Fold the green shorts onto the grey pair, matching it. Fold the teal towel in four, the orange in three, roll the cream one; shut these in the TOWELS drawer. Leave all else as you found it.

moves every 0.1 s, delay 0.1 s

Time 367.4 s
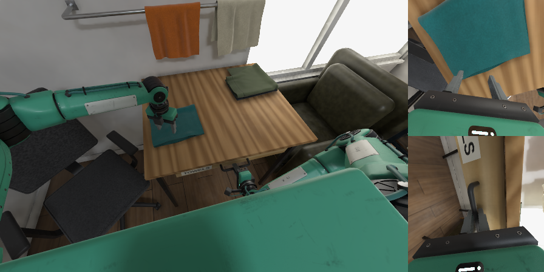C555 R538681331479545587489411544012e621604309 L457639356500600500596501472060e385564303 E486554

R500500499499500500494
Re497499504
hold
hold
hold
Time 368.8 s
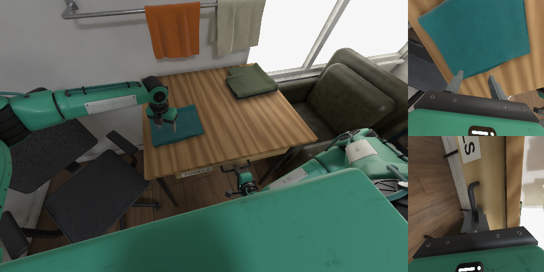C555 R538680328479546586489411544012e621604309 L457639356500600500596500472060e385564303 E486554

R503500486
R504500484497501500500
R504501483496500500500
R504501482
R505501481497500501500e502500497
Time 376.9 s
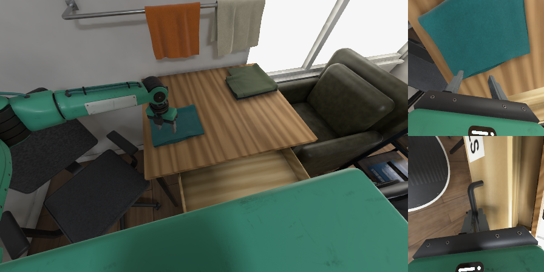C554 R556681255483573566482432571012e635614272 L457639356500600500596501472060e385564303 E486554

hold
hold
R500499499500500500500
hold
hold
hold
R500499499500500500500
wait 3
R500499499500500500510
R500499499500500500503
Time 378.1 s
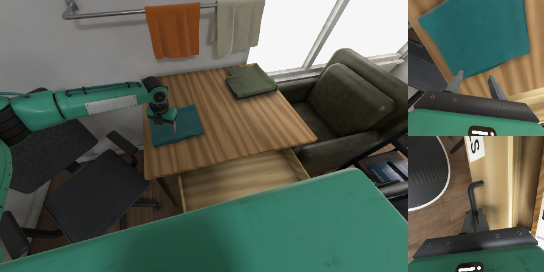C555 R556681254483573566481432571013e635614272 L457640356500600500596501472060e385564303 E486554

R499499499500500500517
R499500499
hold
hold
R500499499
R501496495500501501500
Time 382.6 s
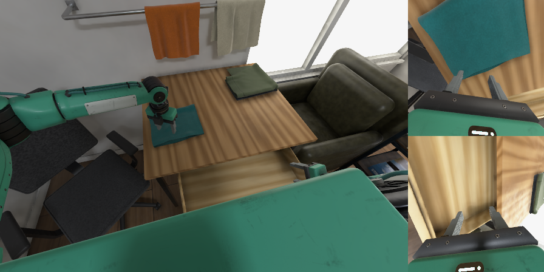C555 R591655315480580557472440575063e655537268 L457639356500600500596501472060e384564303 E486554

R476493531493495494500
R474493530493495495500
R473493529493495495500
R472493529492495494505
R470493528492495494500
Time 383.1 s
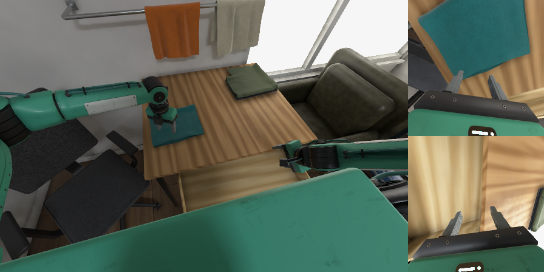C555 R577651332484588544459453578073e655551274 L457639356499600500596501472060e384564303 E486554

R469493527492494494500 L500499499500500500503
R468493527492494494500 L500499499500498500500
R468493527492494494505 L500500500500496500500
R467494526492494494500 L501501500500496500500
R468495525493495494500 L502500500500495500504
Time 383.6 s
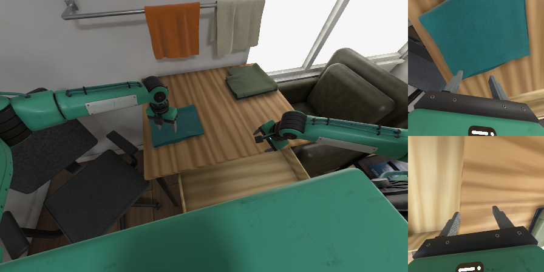C555 R561648348489595529446470579078e646582287 L458640356499600500597501476063e385565303 E486554

R468495526493495494500 L503500500500495500500
R468495525493494494503 L503500500500495500500
R465496523495490496500 L503501500500494499500
R461497522498487497500 L503501500501494499504
R458498521499485498500 L504501500501494500500
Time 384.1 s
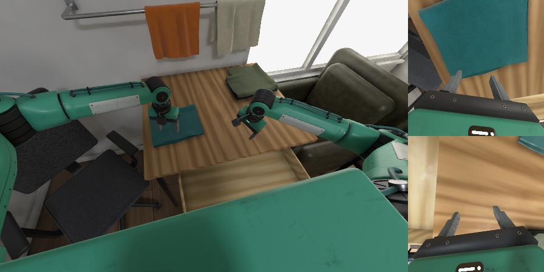C555 R545647360494598517434483573081e630597303 L459641357500600500599500485072e386565303 E486554

R455498521498484498500 L504501500500494500500
R454498522498484498500 L504501500500494500500
R451498522499484498503 L504501501500494500505
R450498521499483498500 L504501501500493500500
R449498520498483498500 L505501500500493500500
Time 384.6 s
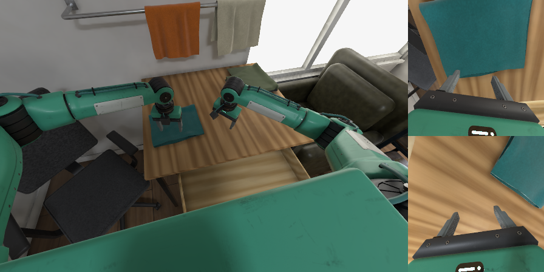C555 R518647374494599511413489548084e602604323 L462642358499600500600501498076e389567305 E486554

R449497520498483498500 L505501500500494500500
R450497519499483498500 L504501501500494500504
R451498519499483498500 L504501501500493500500
R452498518498483498503 L504501501500493499503
R454498516498484498500 L504500501500494499500
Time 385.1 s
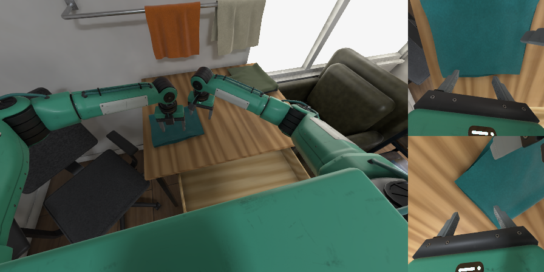C555 R491646385495600505402495519086e573600336 L465643359500600500599500511083e392568306 E486554

R456498516499484499500 L504500500500495500500e504499502
R458498515499485499500 L504501500500495500500
R462498513499485499500 L504501500501494500504
R466499511499486499500 L503500500501494500500
R470499511499487499503 L503500500500495500503
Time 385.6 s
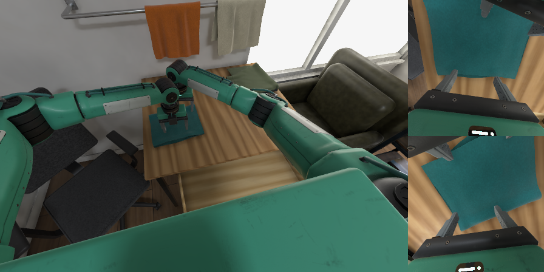C555 R472646393497600501400497493087e552594339 L467643359500600500598500520087e393568306 E486554

R475499509499488499500 L503500500500496500500
R480499507499489499500 L502500500500496500500
R490499504500493499500
R497499500
L501499499
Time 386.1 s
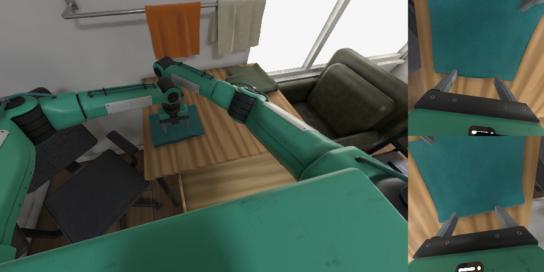C555 R461646397500600498403499475090e534587339 L468644360500600500597500526090e395569307 E486554

hold
hold
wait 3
R502498499 L502499499
hold
hold
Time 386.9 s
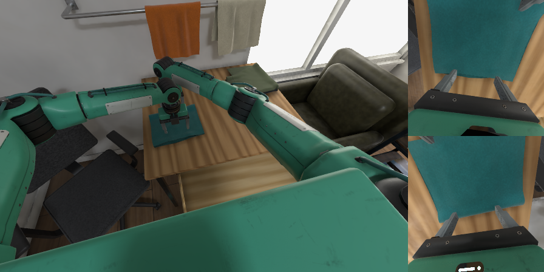C555 R462645397500600499403499475090e534588339 L468644360500600500597500526090e395569307 E486554

hold
R499501499 L500502499
R499504499 L500505499
R498506499 L500508499
R498507500501500500500 L501510499
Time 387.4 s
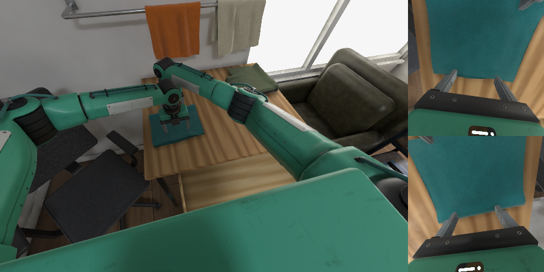C555 R461647397500600499403499475090e533588338 L468646360500600500597500526090e395570307 E486554

R497509500 L501511499
R497510500 L501511499
R497509499501499500500 L501511499
R497508499 L500511498
R498507499 L500509499
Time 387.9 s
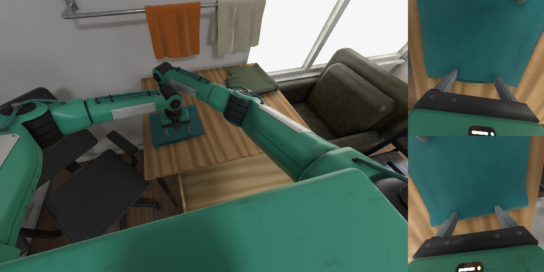C555 R459652398500600500403500474090e530589337 L468652360500600500597500526090e396574307 E486554

R498505499 L500506499
L501503499
Le502498501
hold
hold
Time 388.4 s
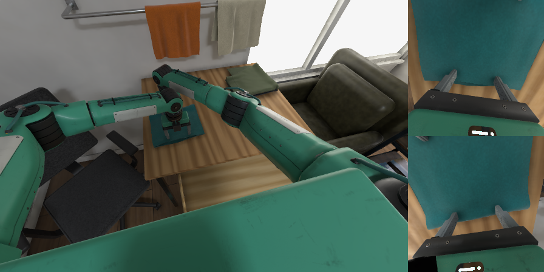C555 R458654398500600500403500474090e528590336 L468655360500600500597500526090e397575307 E486554

hold
R501501499 L500500499
R501502499 L500502499
R501503498 L500504499
R501503499 L501504499
R501504499 L501504499
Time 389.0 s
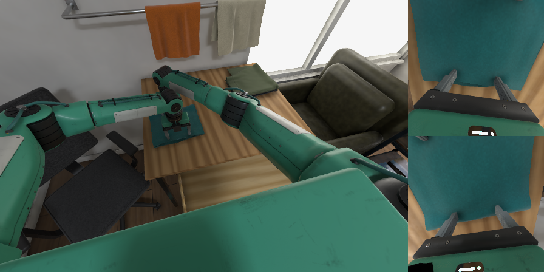C555 R458656398500600500403500474090e528590336 L468656360500600500597500526090e397575307 E486554

hold
R501502500
R501502500
R501503499
L500504499
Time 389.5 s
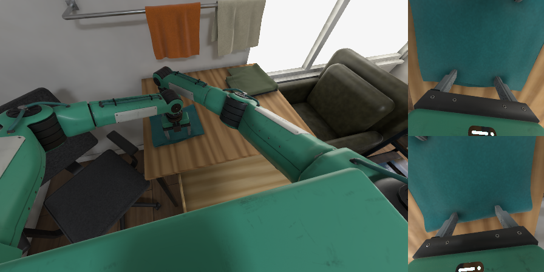C555 R458656398500600500403500474090e527590336 L468656360500600500597500526090e397575307 E486554

hold
hold
hold
R501503500500500500494 L500503499500500500493
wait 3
R502502499500500500494 L501504499500500500494
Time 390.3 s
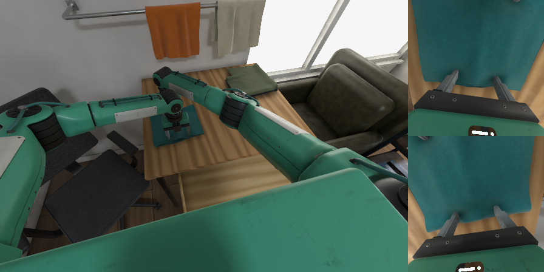C555 R458656398500600500403500474084e527590336 L468656360500600500597500526084e397575307 E486554

R502503499
L500503499
hold
R501503499500500500493 L500503499500499500493
hold
L501504499499500500500
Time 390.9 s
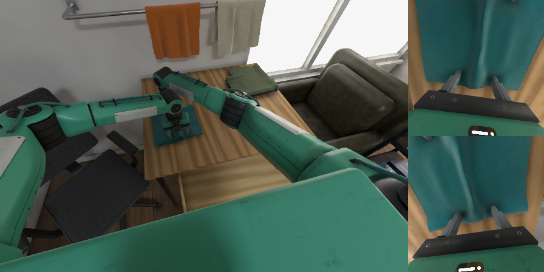C555 R458656398499600500403500474072e527590336 L468656360500600501597500526072e397575307 E486554

hold
R501503499500500500493 L500503499500500500494
hold
hold
hold
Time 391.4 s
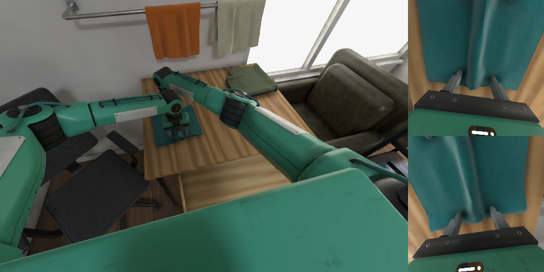C555 R458656398499600500403500474066e527590336 L468656360500600501597500526066e397575307 E486554

R502503499500500500494 L500504499500500500493
hold
hold
hold
R501504499500500499493 L500503499499500500494
hold
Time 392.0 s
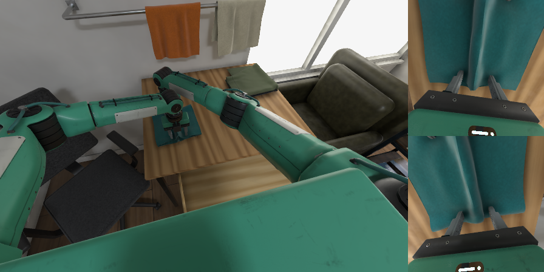C555 R458656398499600500403500474054e527590336 L468656360500600501597500526055e397575307 E486554

R501503499
hold
R502503499500501500494 L500504498500500500493
hold
R502503499500500500500
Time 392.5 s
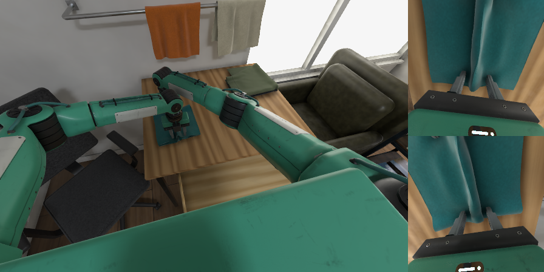C555 R458656398500600501403500474048e527590336 L468656360500600500597500526048e397575307 E486554

hold
R502504499500500500494 L500503499500500500494
hold
L500504499
R501503499
R501503499499500500493 L500504499499499500493
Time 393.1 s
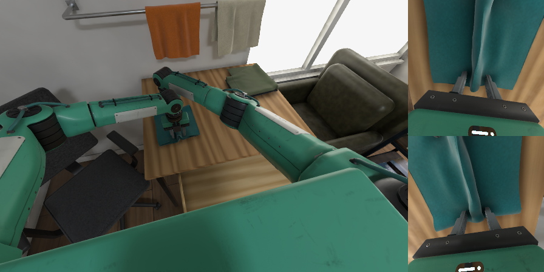C555 R458656398500600501403500474043e527590336 L468656360500600501597500526043e397575307 E486554

hold
L501504498500500500500
hold
R502504499500500500493 L500503498500500500493
hold
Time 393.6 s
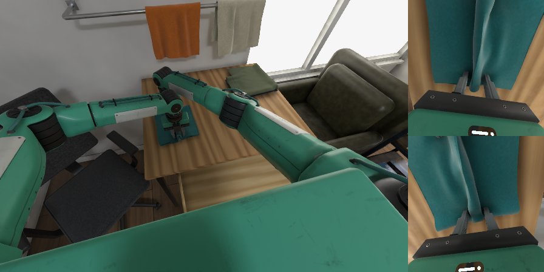C555 R458656398500600500403500474031e527590336 L468656360500600501597500526031e397575307 E486554

R502503499 L500504499
hold
R502503500500500499492 L501504498499500500493
hold
R502504499
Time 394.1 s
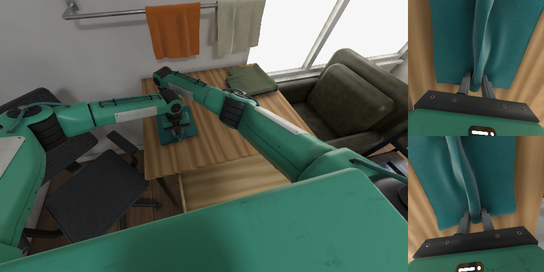C555 R458656398500600500403500474025e527590336 L468656360500600500597500526025e397575307 E486554

hold
R502503499500501500492 L500504498500500500493
hold
R502504500500500500500
hold
R502503499500500500490 L501504499499500500490
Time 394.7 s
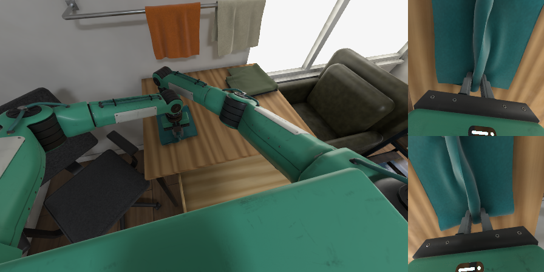C555 R458656398500600500403500474021e527590336 L468656360500600501597500526020e397575307 E486554

L501504499499500500490
hold
hold
R501504500500500500491 L500504498500500500492
hold
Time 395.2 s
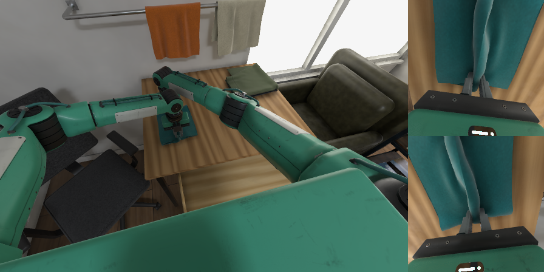C555 R458656398500600500403500474016e527590336 L468656360500600500597500526013e397575307 E486554

R502503500500500500492 L500504498500500500493
R502503500500500500492 L500504498499500500493
R502503500500500500492 L500504498499500500493
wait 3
R502499499 L500500498
R502494499501501500500 L500495498
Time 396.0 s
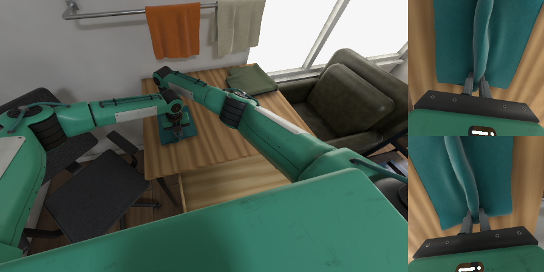C555 R458656398500600500403500474015e527590336 L468656360500600500597500526013e397575307 E486554

R502488499501501500493 L500489498
R502483499500501500494 L500483498500501500500
R501478498500501500494 L500479497
R501477497 L500477497500501500500
R502477498500501500500 L500477498
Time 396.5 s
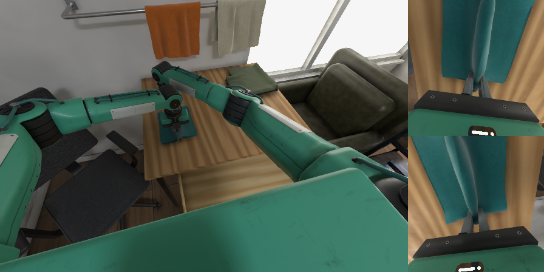C555 R459648397500600500403500476012e531588338 L468648359500600500597500525013e395571307 E486554

R502477498500501500500 L500477498499502499500
R502477498500501500500 L500478498e498488501
R502478498500501500500 L500479498
R502481498500501500500 L500481498500501500500
R502485498500502500500 L500485497500502500500
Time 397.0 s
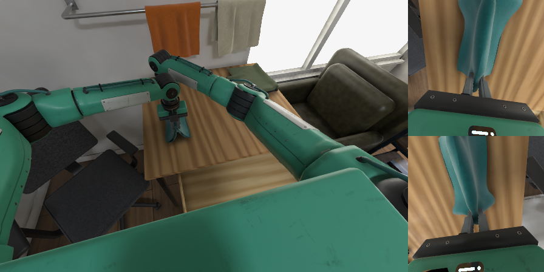C555 R459637397500600500403500478012e533584340 L468637359500600499597500523013e393565307 E486554

R504489496500505500500 L499489496500505500500
R506492493500508500500 L498492494500508500500
R508494491500510500500 L497494491500510500500
R510494490500511500500 L496494490500511500500
R511495488500511500500 L495495489500512500500
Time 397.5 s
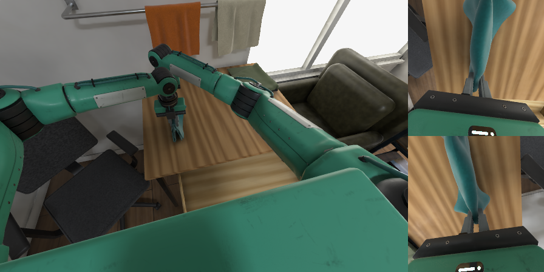C555 R461632395500600500401500488011e537585341 L467632356500600499599500513012e391563306 E486554

R511495487500512500500 L495495489500513500500
R512495486500513500500 L495495488500513500500
R513495486500513500500 L494495487500513500500
R514496485500513500500 L493495486500513500500e491494495
R513496485500513500500e515505500 L494496486500513500500
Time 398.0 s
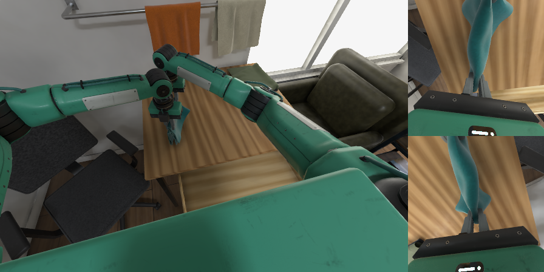C555 R467630388500600501401500510011e546589341 L464630351500600500600500490012e386562303 E486554

R513496484500514500500 L494496487500514500500
R514496483499514500500 L494496487500514500500
R513497483499513500500e515503500 L495496487500513500500
R512496484500513500500e517495503 L495497488500513500500
R512497485500513500500e517493503 L495498488499513500500
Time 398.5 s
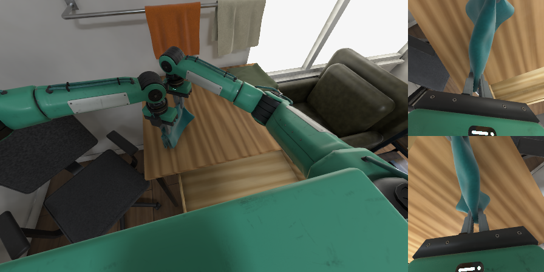C555 R474628380500600501406500534011e556593340 L460628344500600500594500466012e380559300 E486554

R511497484500513500500e516493503 L495497489500513500500
R510498483500513500500e513497501 L496498491500513500500
R509499482500513500500e513498500 L498499492500513500500
R509500480499513500500e514497500 L498499492500513500500
R510500479499513500500e514498500 L498499492500514500500
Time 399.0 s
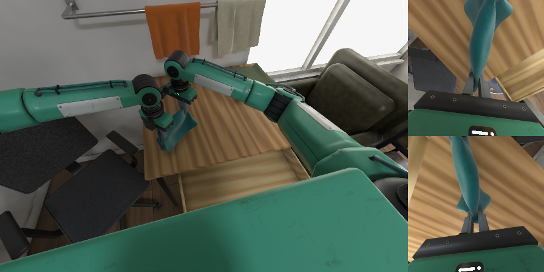C555 R480628370500600501418499558011e567590341 L458628339500600499582499443012e376558297 E486554

R510499478500513500500e514497500 L497499492500514500500
R510499478500514500500e514495500 L497499493500514500500
R510499477500514500500e512498499 L498499493500514500500
R510499477500514500500e510501498 L498500492500514500500
R509499477500514500500e511498499 L498500492500514500500
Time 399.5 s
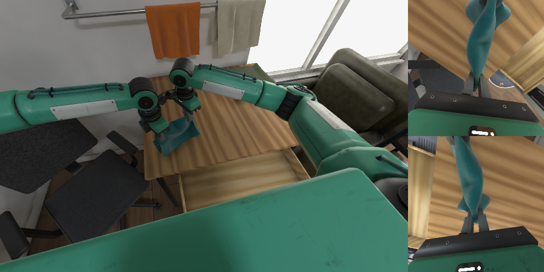C555 R484628360500600501433499574011e573588341 L457627336501600499567499426011e375558296 E486554

R509499478499513500500e511494500 L498499493500513500500
R509499478499513500500e510497499 L498499493500513500500
R508499479500513500500 L498499494501513500500
R507499480500512500500 L499499494501513500500
R507499482500512500500e508498499 L499499494500512500500
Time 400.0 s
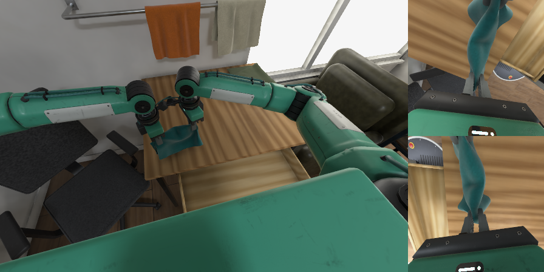C555 R489628347500600501455500589011e580588340 L455627332501600500545500411011e372557294 E486554

R507500484500512500500e509489502 L499499494500511500500
R506500485500511500500 L499499495500511500500
R505499487500510500500 L498499496500511500500
R504499490500509500500 L499499497500509500500
R503499494500506500500 L500499497500505500500
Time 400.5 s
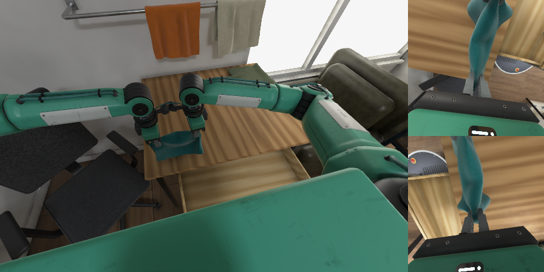C555 R492628340500600501472499596011e583586340 L455627330501600500528499404011e371557293 E486554

hold
L500500499
hold
hold
hold
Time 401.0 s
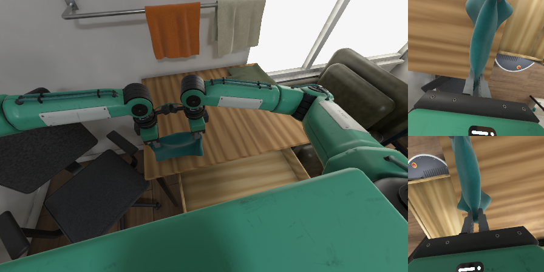C555 R493628339500600501477500597011e583587340 L454628330501600499524499403011e371557293 E486554

hold
hold
B494495500
B483486500
B471476500
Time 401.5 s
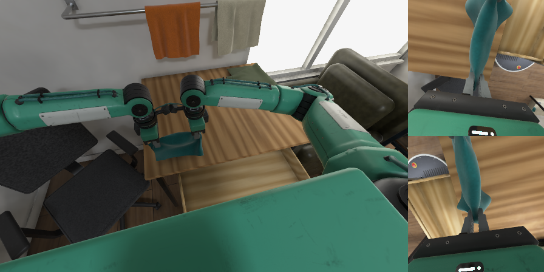C555 R493628339501600500477500597011e586586337 L455628330501600499524499403011e374557291 E486554

L505496496501501501500 B463468499
B459464499
B459465499
B464470500
B474478500
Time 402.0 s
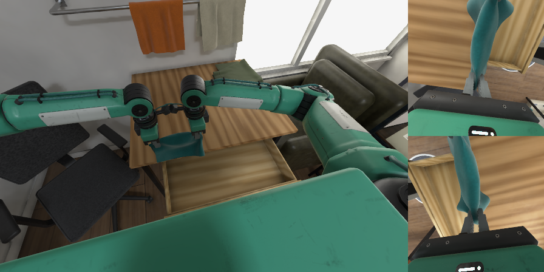C555 R492627339500600501476499597011e583587340 L454627330500600500524500403011e370557293 E486554

B486488500
hold
hold
hold
hold
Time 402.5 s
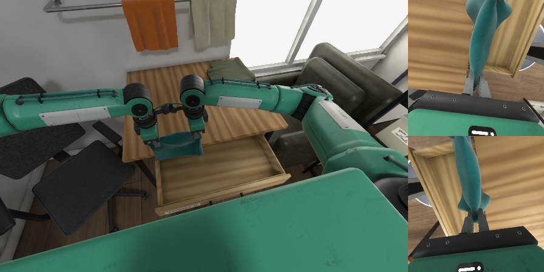C555 R493628339501600500476500597011e584587339 L454628330501600499524499403011e371557293 E486554

hold
hold
hold
hold
hold
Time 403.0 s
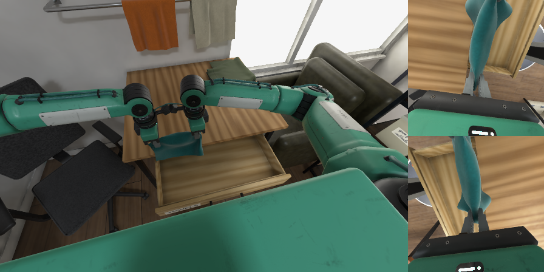C555 R493628339500600501476500597011e583587340 L454628330500600500524500403011e371557293 E486554

E502499
E513491
E529480
E538475
E530480
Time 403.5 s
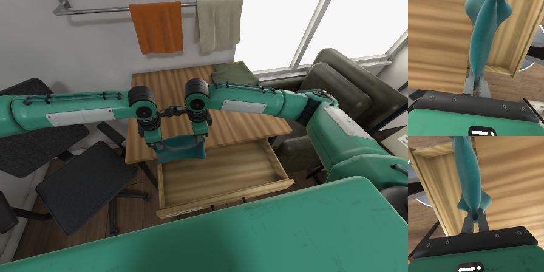C553 R497628339500600501481499598011e588587335 L459628331500600500519500402011e374558298 E488553

hold
hold
hold
hold
hold
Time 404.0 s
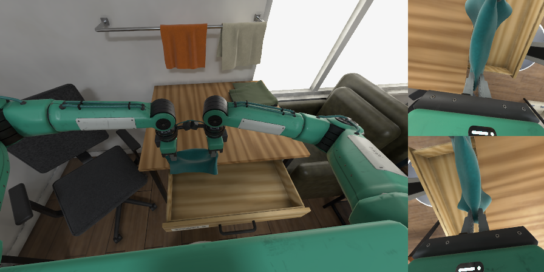C549 R509630337500600501491499600011e599589324 L470630334500600500509500400011e382559310 E494549

hold
hold
hold
hold
hold
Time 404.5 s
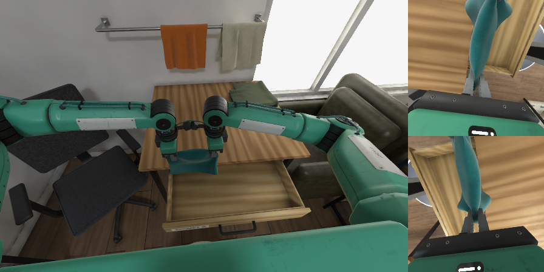C549 R509630337500600501491499600011e599589324 L470630334500600500509500400011e382559310 E494549

hold
hold
hold
hold
hold
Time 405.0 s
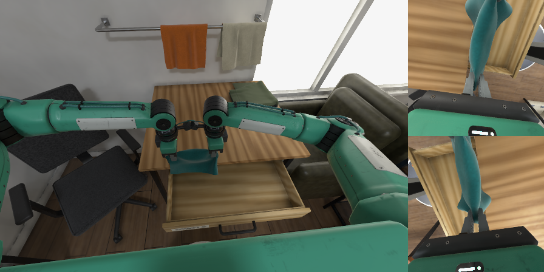C549 R509630337500600501491499600011e599589324 L470630334500600500509500400011e382559310 E494549

hold
hold
hold
hold
hold
